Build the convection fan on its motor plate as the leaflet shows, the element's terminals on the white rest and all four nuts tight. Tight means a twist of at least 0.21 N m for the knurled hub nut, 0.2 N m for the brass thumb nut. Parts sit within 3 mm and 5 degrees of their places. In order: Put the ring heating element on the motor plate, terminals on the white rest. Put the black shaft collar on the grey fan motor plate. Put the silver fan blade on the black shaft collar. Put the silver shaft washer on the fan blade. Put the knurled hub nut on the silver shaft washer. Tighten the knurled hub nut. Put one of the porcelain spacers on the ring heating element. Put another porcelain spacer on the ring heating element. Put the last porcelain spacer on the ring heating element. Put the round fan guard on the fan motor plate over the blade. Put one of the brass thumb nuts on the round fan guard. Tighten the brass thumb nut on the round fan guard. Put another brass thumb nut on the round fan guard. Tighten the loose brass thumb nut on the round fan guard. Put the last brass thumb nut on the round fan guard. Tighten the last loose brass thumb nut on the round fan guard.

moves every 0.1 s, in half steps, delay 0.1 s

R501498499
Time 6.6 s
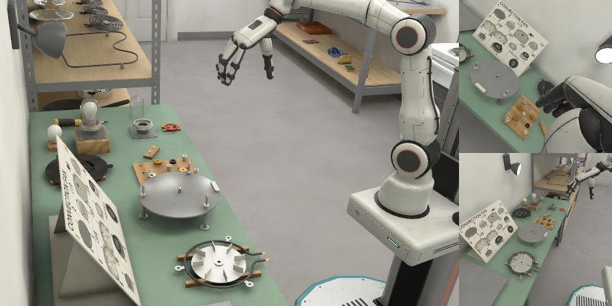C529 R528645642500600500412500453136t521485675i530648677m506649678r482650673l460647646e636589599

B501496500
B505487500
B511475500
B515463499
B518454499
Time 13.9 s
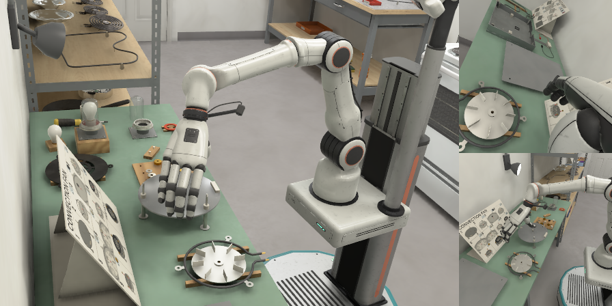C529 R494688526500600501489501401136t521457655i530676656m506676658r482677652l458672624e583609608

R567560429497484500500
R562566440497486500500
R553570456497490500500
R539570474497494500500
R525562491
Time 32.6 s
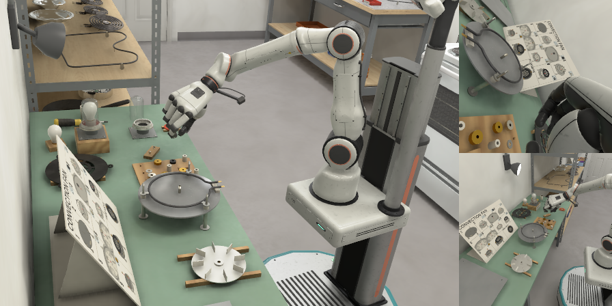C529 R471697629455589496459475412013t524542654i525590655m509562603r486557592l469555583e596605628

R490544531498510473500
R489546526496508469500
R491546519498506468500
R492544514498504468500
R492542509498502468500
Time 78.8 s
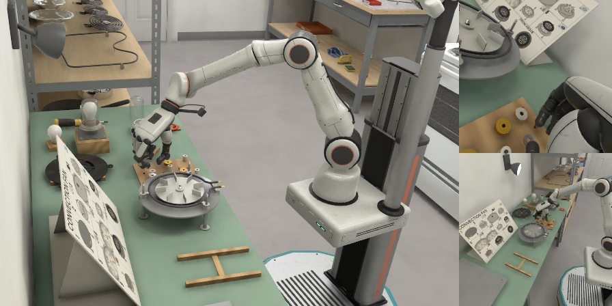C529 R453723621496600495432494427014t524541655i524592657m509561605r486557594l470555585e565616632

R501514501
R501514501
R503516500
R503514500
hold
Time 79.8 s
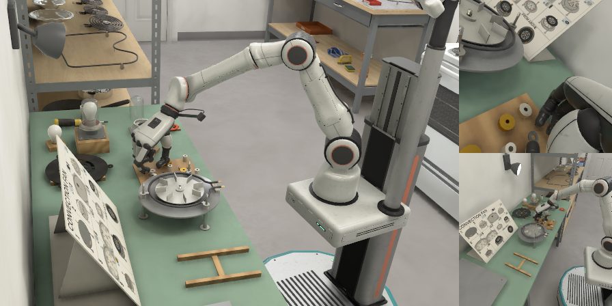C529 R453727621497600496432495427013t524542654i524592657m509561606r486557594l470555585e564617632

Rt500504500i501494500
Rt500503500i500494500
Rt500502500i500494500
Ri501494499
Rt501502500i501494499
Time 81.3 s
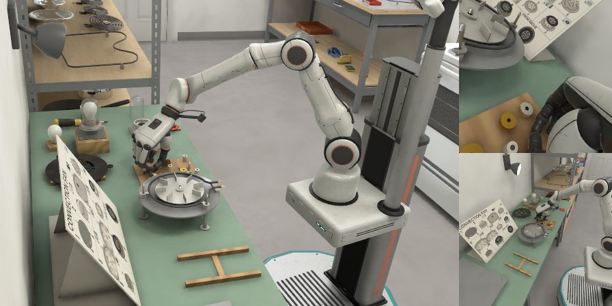C529 R453728621496600495432494427000t524556655i526575657m509561605r486557594l470555585e563617632

Ri501496498r500500496l501501496
Rm500500495r500500496l501501496
Rm500500495r500500496l500501496
Rm500500495r500500496
Rm500500496r500501496l500501497
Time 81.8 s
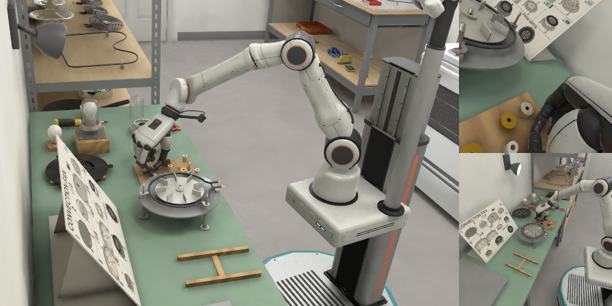C529 R453728621496600495432494427000t525556654i527573656m509561597r486557587l470557578e563617632

Rm500501497r499501497l500501497
Rm500501497r499501497
R500496500m500502498r499502498l500501498
R500492500m500502498r500502498
R503486500m500501499r500502499
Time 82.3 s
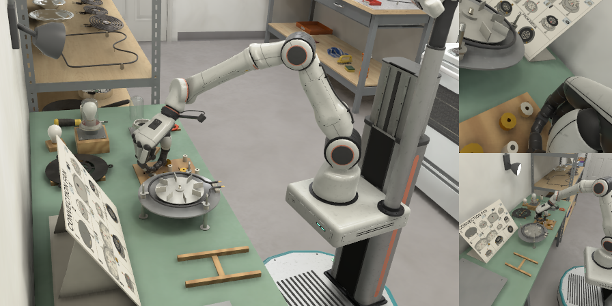C529 R453728621496600495432494427000t525556654i527573656m509562593r486558583l469558575e563617632

R503480500i500497499l501500500
R503476500
R500474500
R500476500
R503484500
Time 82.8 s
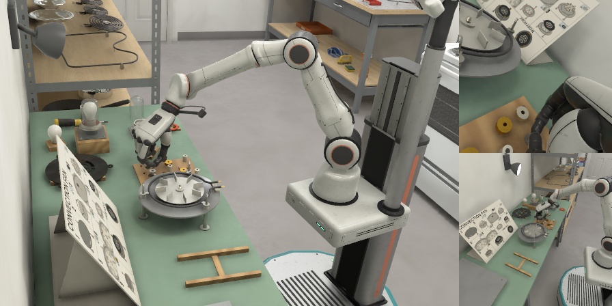C529 R453723621496600495432494427000t524556654i527573656m509563591r486560582l469559574e565616632

R503494500
hold
hold
R500500500500490500500t500502499i500499499m500500501
R500500500500482500500t500495500i499507500m500498505r500498504l501498503
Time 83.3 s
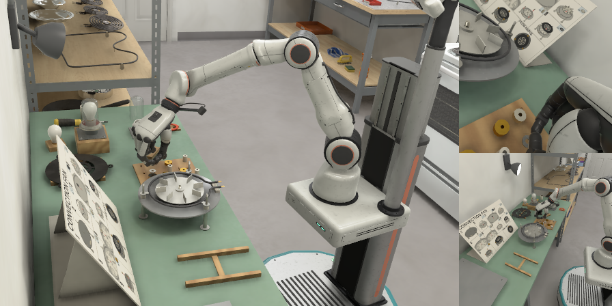C529 R453721621496600495434494425000t524556654i527574657m509563592r486560582l470559574e565616632

R499500501500480500500t500487503i498515500m500499505r500498509l502496506
R499500501500480500500t500486501i498517500m499499511r500500507l501498508
R500502500499478499500r500500505l500499506
R500502500499478499500m500500507r500500503l499500504
R500502500500478500500
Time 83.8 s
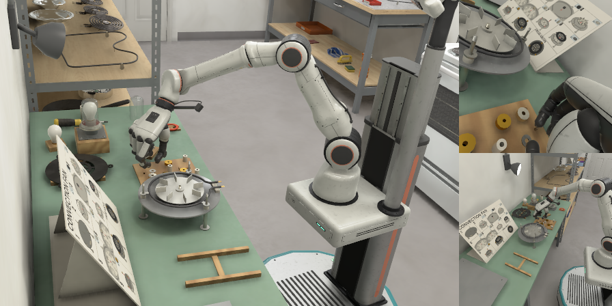C529 R453722621497600494449494414013t524542655i525592656m509561603r486558591l470556583e560620634

R503502500500480500500r500499502
Rr500499502
hold
hold
hold
R501506499
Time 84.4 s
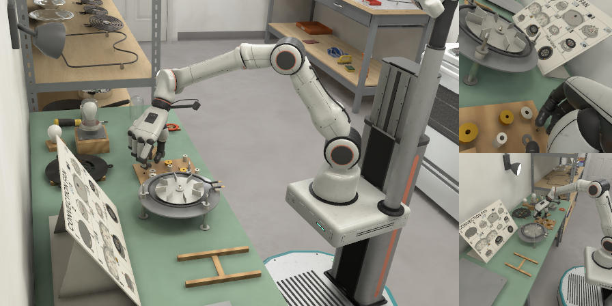C529 R453723621498600494458494409014t524542655i525592656m509562605r486557594l469555584e556623635

R501512499
R503514500500498500500
R503514500
R503514500499500501500
R503514500
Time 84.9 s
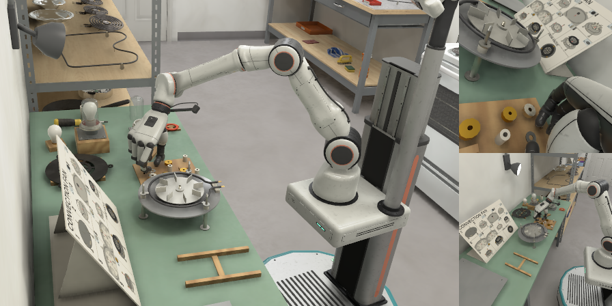C529 R453726621498600494459494409014t524542655i525592656m509562605r486557594l469555584e555624635

hold
R503500500500500500500
R501498499
hold
hold
R501500501
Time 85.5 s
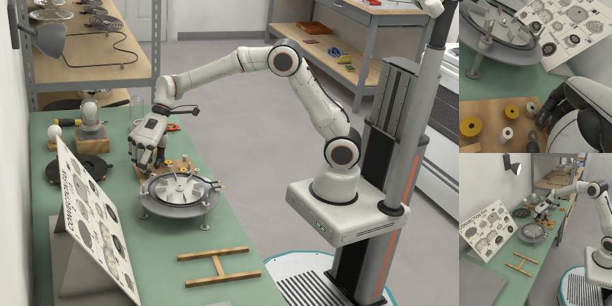C529 R453728621498600494459493409014t524542655i525592656m509562605r486557594l469555584e554624636

hold
R503500500
Rt500499500
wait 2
Rt500504500i500495500
hold
Ri501495500
Rt500502500i501495500
Rt500502500i501495500
Rt500502500i500495500
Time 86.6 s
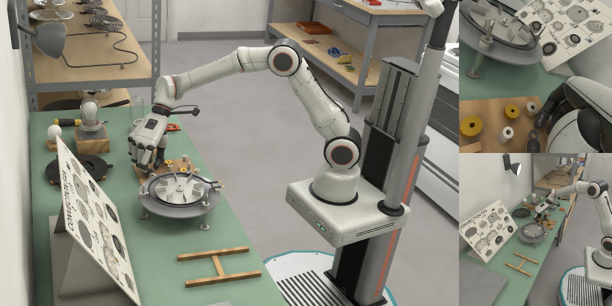C529 R453728621498600494459493409006t524546654i526585657m509562605r486557594l469555584e554624636

Rt500503500i500495500
Rt500503500i500495500
Rt500500499i500498499
Rt501503498i501497497m500500497r500501496l501501497
Ri501497497m500499495r500500496l501501496
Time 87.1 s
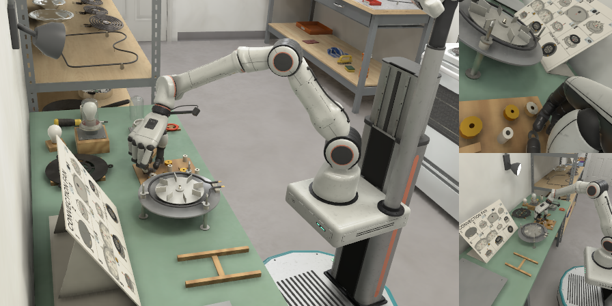C529 R453728621498600494459493409004t524547655i525582657m509562605r486557594l469555584e554624636

Rt501505499i501495498r500500496
Rt500505499m500500495r500500496l501501497
Rm500500495r500500496l501501497
Rr500501496l500501497
Rm500500496r500501496l500501497
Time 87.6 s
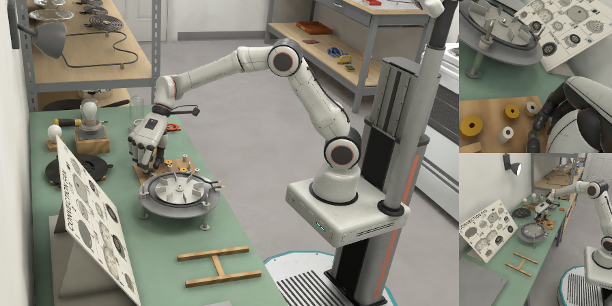C529 R453728621498600494459493409003t524547655i526582657m509561597r486557587l470557579e554624636

hold
Rm500501497r499501497l500501497
hold
Rm500502498r499502498
hold
hold
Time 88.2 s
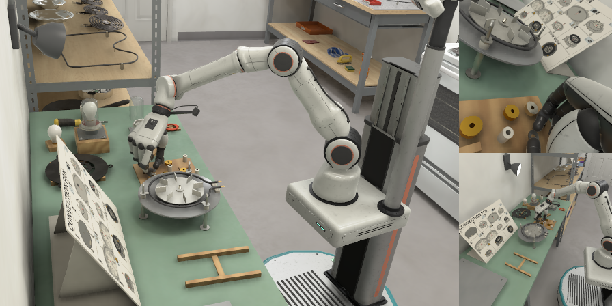C529 R453728621498600494459493409004t524547655i526582657m509563592r486560582l469559574e554624636

R501496501
R501490501
R501484499
R501478499
R503476500
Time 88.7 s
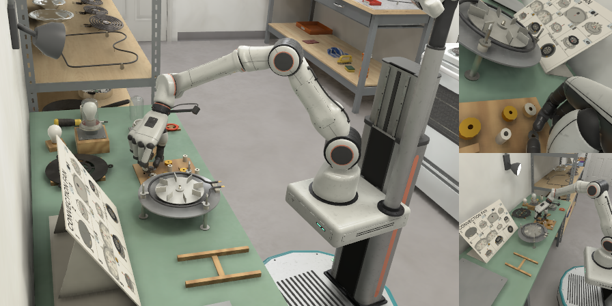C529 R452726621498600494459493409004t524547655i526582657m509563591r485560581l469559574e555624635

R503474500
R503480500
R501490499
hold
hold
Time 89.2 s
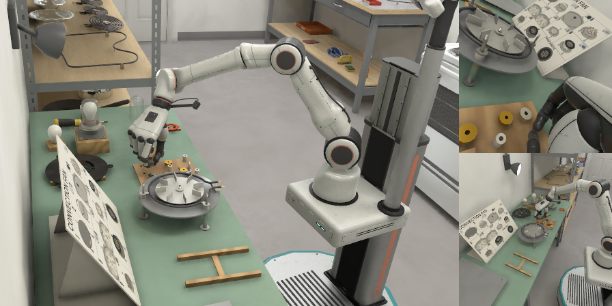C529 R452722621498600494459493409004t524547655i526582657m509563591r485560581l469559574e556623635

hold
R504470498
R506442494500502500500
R511420480500504500500
R520416461501508499500
R532422443501512499500
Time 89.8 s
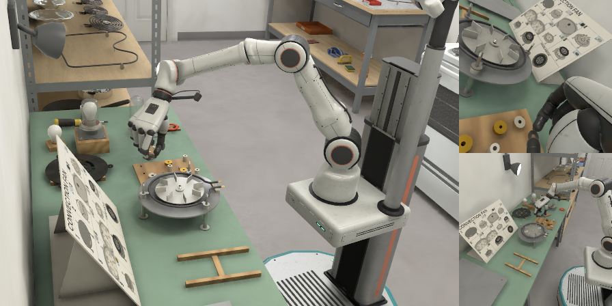C529 R454709618498600493457493410004t524547655i526582657m509563591r485560581l469559574e563618632

R539436427501516499500
R546458414500518500500
R549476408500520500500
R550488407500520500500
R550494404500520500500
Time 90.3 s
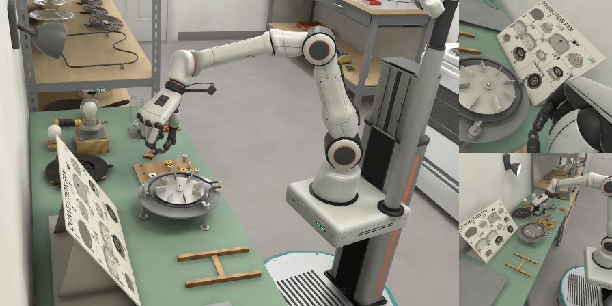C529 R464697599498600495444494418004t524547655i526582657m509563591r485560581l469559574e579609625

R550502407500520500500
R547506412500520500500
R540512423500516500500
R534518435500514500500
R524524457500510500500
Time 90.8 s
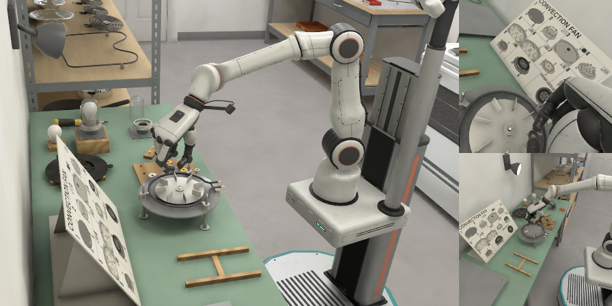C529 R476699574498600496429496429004t524547655i526582657m509563591r485560581l469559574e594605620

R515526476
R507516490499502501500
R503506497
hold
hold
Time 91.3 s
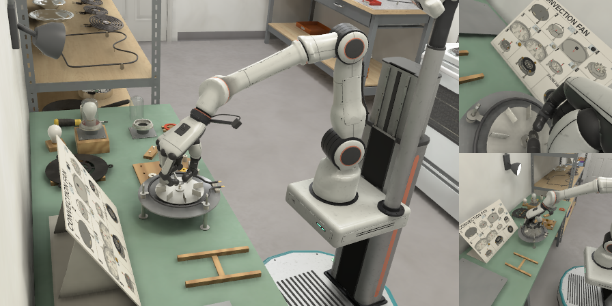C529 R479704568498600496426496433004t524547655i526582657m509563591r485560581l469559574e596605619

hold
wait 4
R501502501
R501506501
R501508501
R501506501499500501500
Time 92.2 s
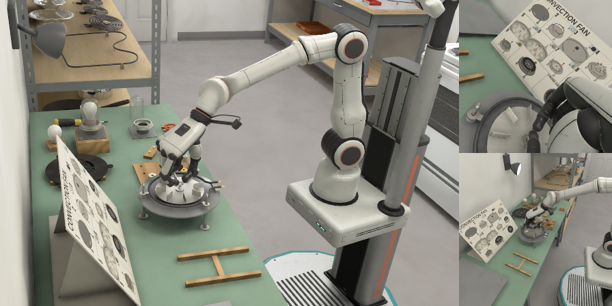C529 R479705568498600496426496433004t524547655i526582657m509563591r485560581l469559574e596605619

R501506501
R501504501
R501504501
R501504501
R500506500
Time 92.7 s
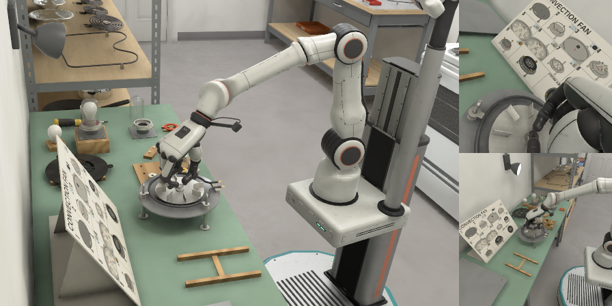C529 R480706568497600496426495433004t524547655i526582657m509563591r485560581l469559574e595605619

R500506500
R501508501
R501506501
R501504501
hold
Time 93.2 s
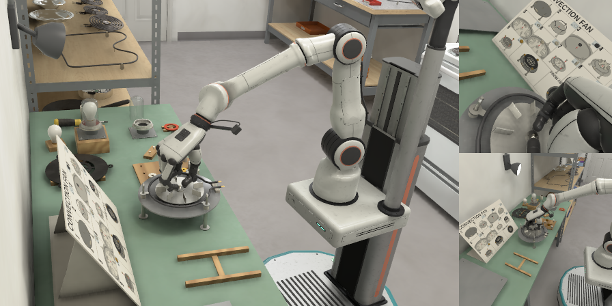C529 R479709568497600496426495433004t524547655i526582657m509563591r485560581l469559574e594605618

hold
Rt501504499i501497499
Rt500501500i500499500
Rt500499500i500501500
Rt500498500
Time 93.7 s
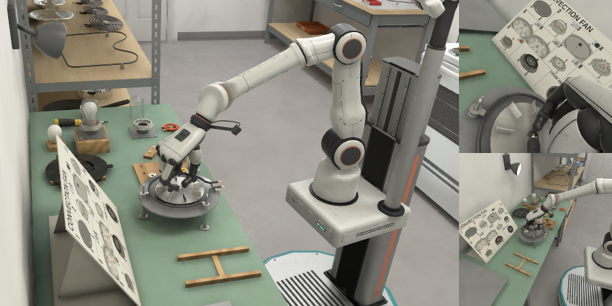C529 R479709568497600496426495433004t524547655i526582657m509563591r485560581l469559574e594605618

Rt500497500i500502500
Rt500496500i500503500
Rt500493501i499507500m500499502r500499502l500499502
Rt500494500i499508499m500499507r500500505l501497504
Rt500498499m500500509r500499506l500499504
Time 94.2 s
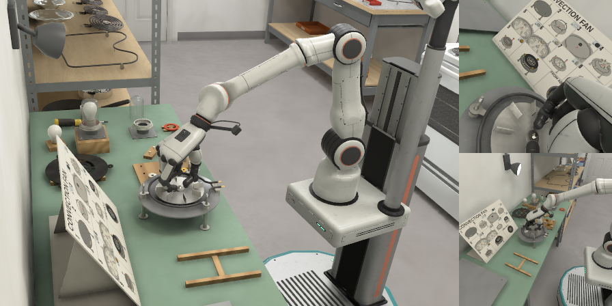C529 R479709568497600496426495433015t524540655i525590657m509562594r486559584l469557576e594605618

Rt500501499m499500509r500500505l501497505
Rm499500507r500500504l501498504
Rr500500503l501498504
Rr500500503
Rm500500501l501500502
R501496501r500499502l501501502
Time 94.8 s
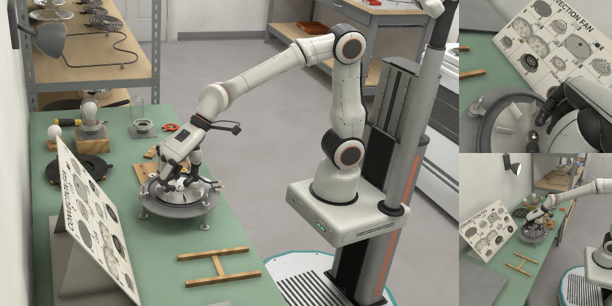C529 R479709568497600496426495433015t524541654i525593656m509562605r486559591l470554583e594605618

R501486501
R501474501m500500501r500499501l500501501
R500454500r500499501
R500436500r500499501
R501430501
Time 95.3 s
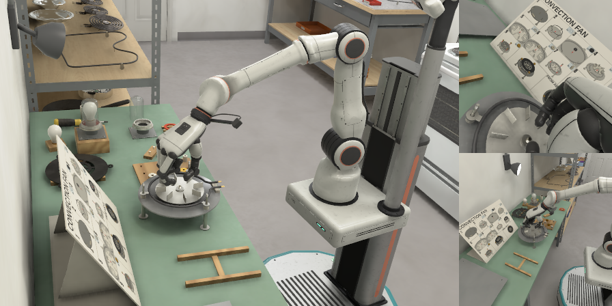C529 R479702568497600496426495433015t524541654i525593656m509562605r486557593l470555585e596605619

R501434501
R501460501
hold
hold
hold
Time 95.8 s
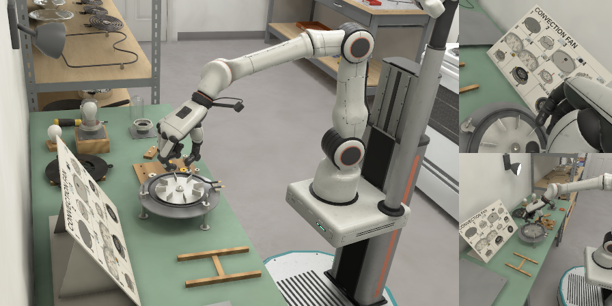C529 R480691568497600496426495433015t524541654i525593656m509562605r486557594l470555585e600604620

hold
Rt500499502i499501503m500500501
Rt500491511i499513514m499501516
Rt500475521i500532521m498514544
Rt501457519i506546516m497555565
Rt500458510i507535506m499582552
Rt497470500i508520499m502559526
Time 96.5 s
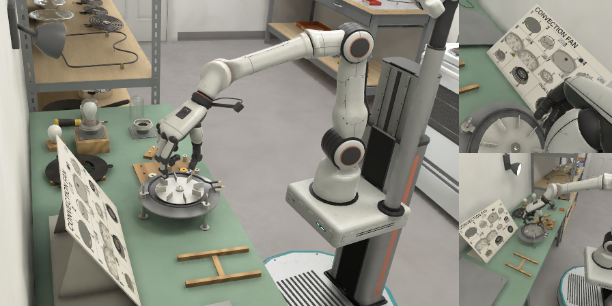C529 R479691568497600496426495433067t525515675i525627679m506578654r486557594l470555585e600604620

Ri505508498m503531502
Rm502513499
Rt499498499
hold
R497498506500506500500t500505501i500497500m500490500
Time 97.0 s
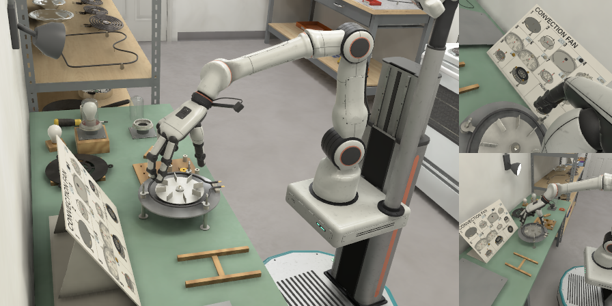C529 R479691568497600496426495433136t522485675i533645678m509648678r486557594l470555585e600604620

R492498514500516500500t500510502i500491500m500488500
R488498522500524500500t500515501i501492499m500488500
R485498527501528499500t500514500m500489500
R485498530501530499500t500510500i500494499m500488500
R484498532503532500500t500511500i500489500m500488500
